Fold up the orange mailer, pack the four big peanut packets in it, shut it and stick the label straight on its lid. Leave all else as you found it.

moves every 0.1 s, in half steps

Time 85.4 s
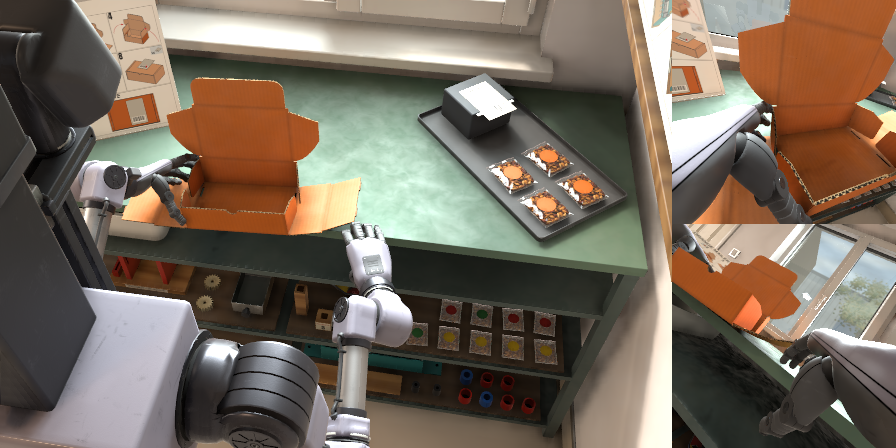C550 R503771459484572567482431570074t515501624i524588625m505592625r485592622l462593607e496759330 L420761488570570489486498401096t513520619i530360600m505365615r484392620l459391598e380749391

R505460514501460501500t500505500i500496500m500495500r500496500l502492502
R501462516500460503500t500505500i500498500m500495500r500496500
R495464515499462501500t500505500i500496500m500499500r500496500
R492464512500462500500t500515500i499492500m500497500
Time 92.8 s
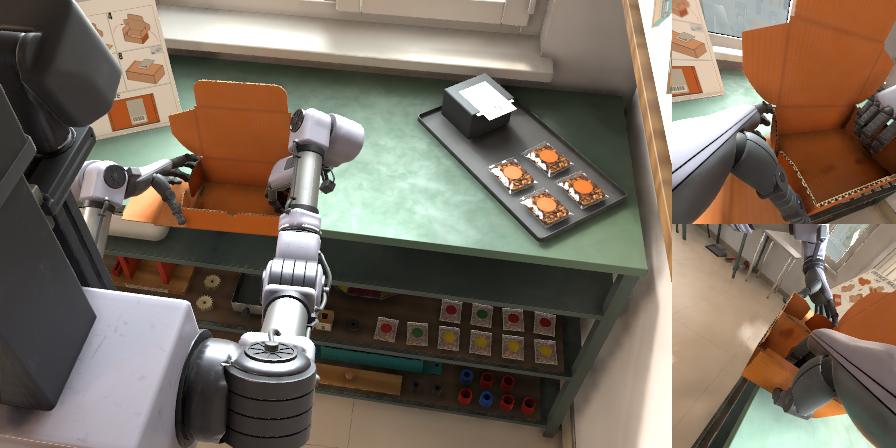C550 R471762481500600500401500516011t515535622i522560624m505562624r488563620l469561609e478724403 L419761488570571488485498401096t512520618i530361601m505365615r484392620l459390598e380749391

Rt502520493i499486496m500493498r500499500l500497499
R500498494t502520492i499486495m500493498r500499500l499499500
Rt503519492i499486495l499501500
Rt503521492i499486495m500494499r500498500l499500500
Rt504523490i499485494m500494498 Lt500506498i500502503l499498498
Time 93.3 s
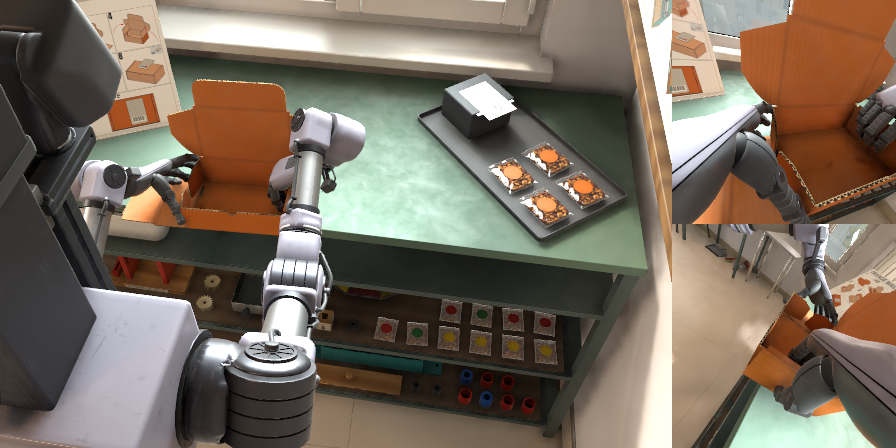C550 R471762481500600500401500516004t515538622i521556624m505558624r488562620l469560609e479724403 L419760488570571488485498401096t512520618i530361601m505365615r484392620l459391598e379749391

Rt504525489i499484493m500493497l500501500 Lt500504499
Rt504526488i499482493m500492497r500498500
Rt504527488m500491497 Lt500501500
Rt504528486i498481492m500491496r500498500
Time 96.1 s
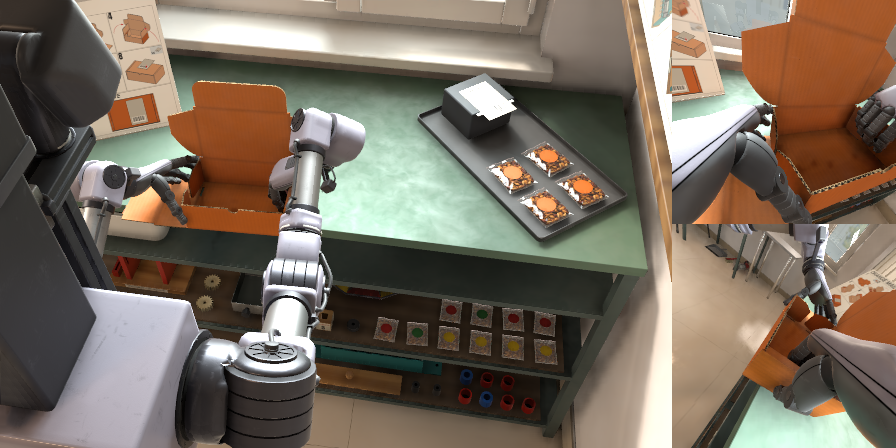C550 R471762481500600500401500516003t515537623i521555625m505556624r488558621l469561609e479724403 L419760488570570488485498401096t512515621i530361602m505365615r484391620l458389597e379749391

Ll501502502
Ll500501501
hold
Ll500499499
Ll500498498
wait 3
Li499508507l500498499
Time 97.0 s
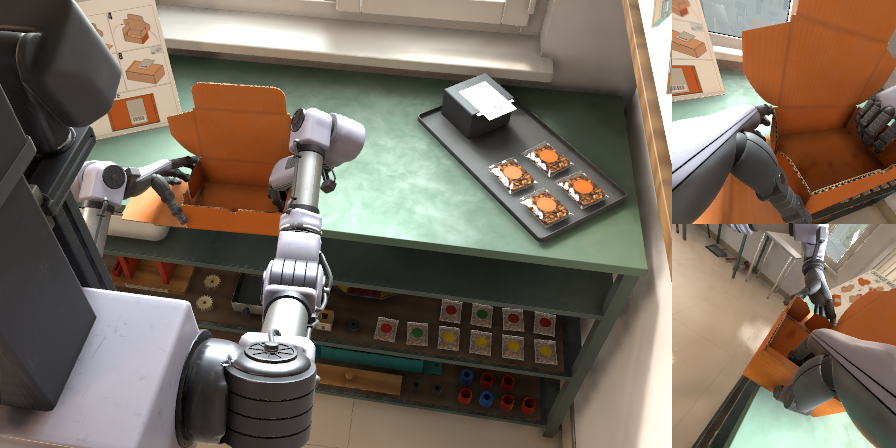C550 R471762481500600500401500516003t515537623i521555625m505556624r488558621l469561609e479724403 L419760488570570488485498401096t512515621i530362603m505365615r484391620l458390598e379749391

Ll499496497
Li499507507l499496496
hold
Ll501502502
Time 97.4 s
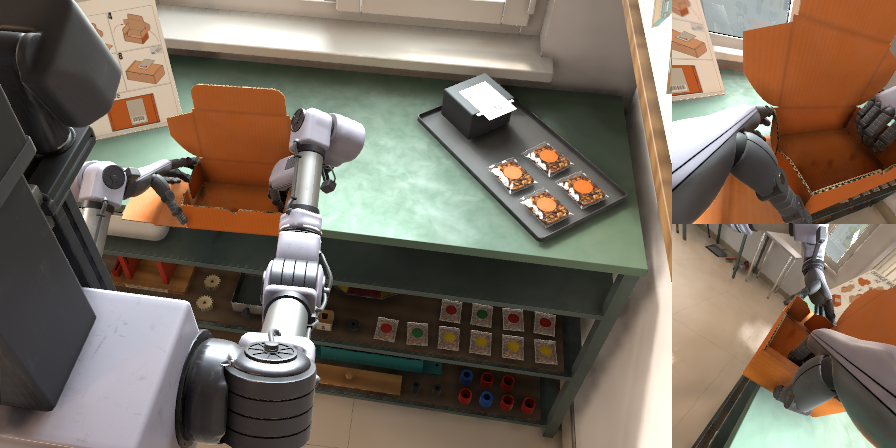C550 R471762481500600500401500516003t515537623i521555625m505556624r488558621l469561609e479724403 L419760488570570488485498401096t512515621i530362604m505365615r484391620l458388596e379749391

Ll501502502
Rt506529486m500487492 Ll501502502
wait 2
R499504496
R499508496
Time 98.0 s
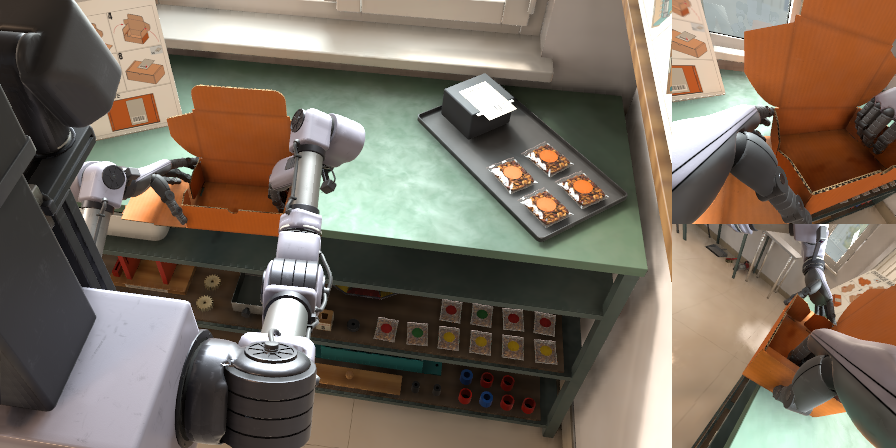C550 R471762481500600500401500516003t515537623i521555625m505556624r488558620l469561609e479724403 L419760488571570488485498401096t512515621i530363604m505365615r484391620l458389597e379749391

R499514496
R499518496
R499524496t505529487i499484493
R500528494
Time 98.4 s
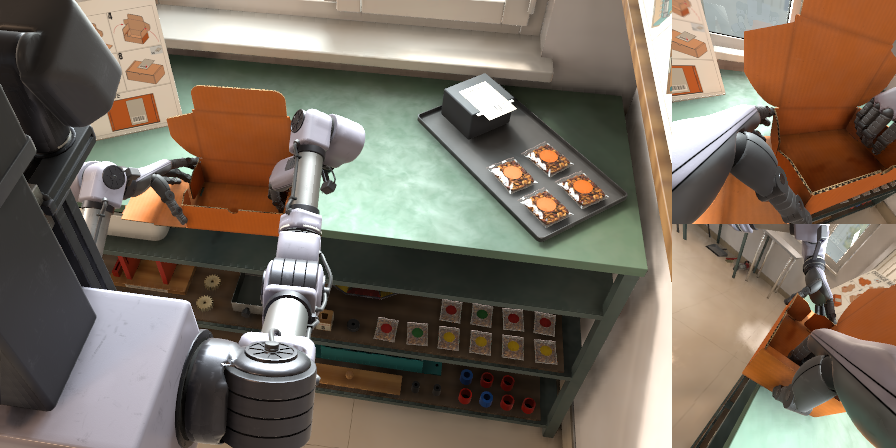C550 R471763481500600500401500516003t516537623i521555625m505556623r488557620l469561609e479723403 L419760488571570489485498401096t512515621i530363604m505365615r484391620l458389597e379749390

R500534494t504532483i498481491m500492497
R500538494
R499538493
R499540493
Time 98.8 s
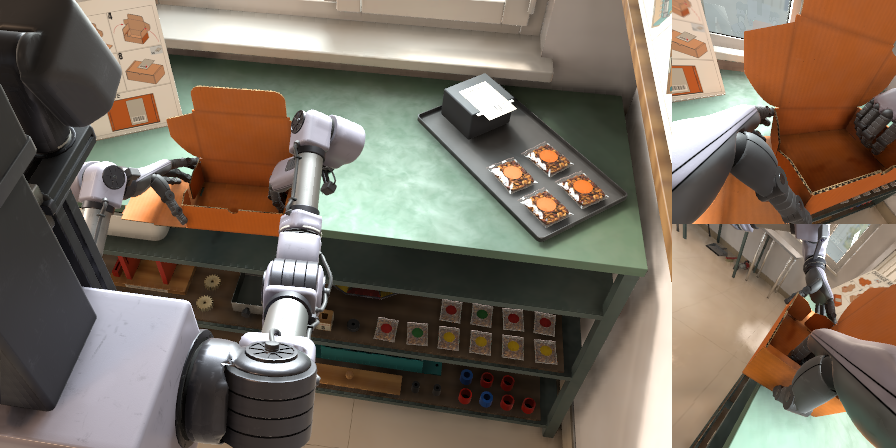C550 R471763481500600501401500516003t516537622i521555625m505556623r488557620l469561609e479724403 L419760488571570489486499401096t512515621i529363605m505365615r484391620l458389597e379749390

hold
hold
R499538490 L501526489t501493503i499504504
R498538486 L501522489t500498501i500501501
L501518489t500501500i500499500r500499500l500499500
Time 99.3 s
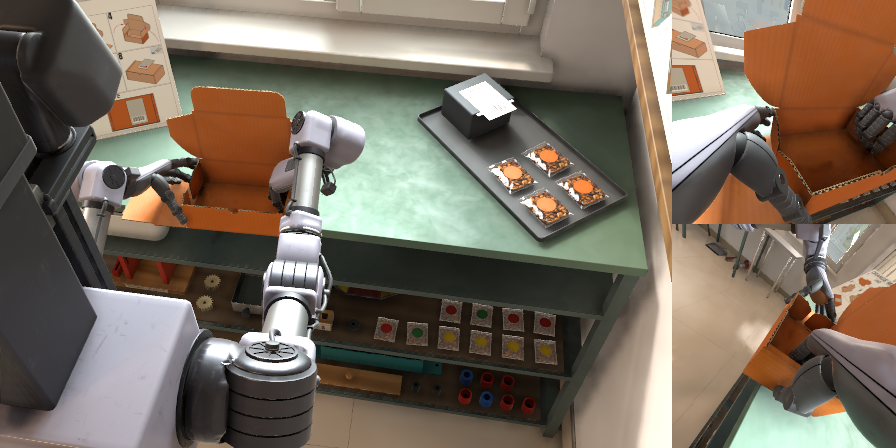C550 R471763481500600501401500516003t515537622i521555625m505556623r488557620l469561609e478725402 L419760488570570488485498401096t512516621i529363605m505365615r484391620l458389597e379749391

L501514489t501501499i500499499m500499499r500499499l500499499
L500510494493498501500i500499499r500499499
L494506500500496500500t501501497i500499499m500498498r500499499l500500499
L481500503501496499500t501503497m500498497r499494497
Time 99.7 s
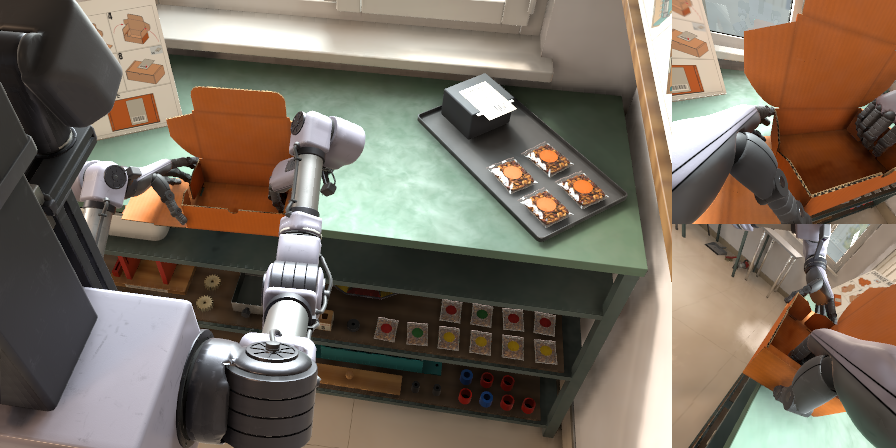C550 R471763481500600501401500516003t515537622i521555625m505556623r488558620l469561609e478725402 L419760489570570489487498401096t512518620i530362603m505364613r484391619l459390598e379749390

L467490508503498500500t501509493i500501499m500499495r499489494l499493494
L454482506501500501500t502516489i500503500m500499494r499488492l497488489
L448480501503502503500t502516490i499507504m500503498l497487487
L437478487512504508500t500519490i499507504m500507501r499492494l498493492
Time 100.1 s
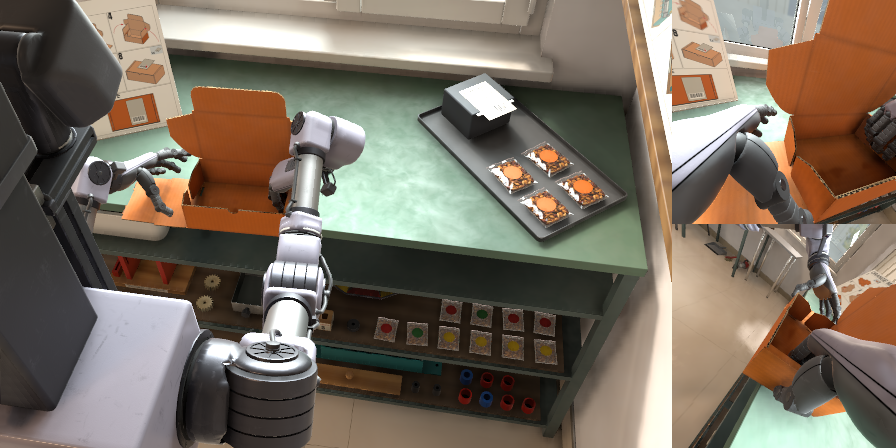C550 R471763481500600501401500516003t515537622i521555625m505556623r488558620l469561609e478725402 L411757491570571492487501401096t515520618i529365605m505364608r482379612l457381590e372749392

L431476471522506512500t499516491i499507504m500508503r499494496l499498497
L433478458526506514500t500505494l500499499
L443480457528506516500i500503502
L465490470518506511500t501498500i500502501m500501500
